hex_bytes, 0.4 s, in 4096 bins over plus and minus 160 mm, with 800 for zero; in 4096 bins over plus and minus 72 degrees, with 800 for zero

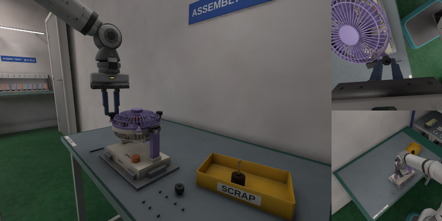R -177 106 525, 0 100 0, -87 0 -49, 21. Base. Camera 275, 0 19 98, 100 -1 0

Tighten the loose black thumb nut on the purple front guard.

80A8208068048072F0AD5800800800
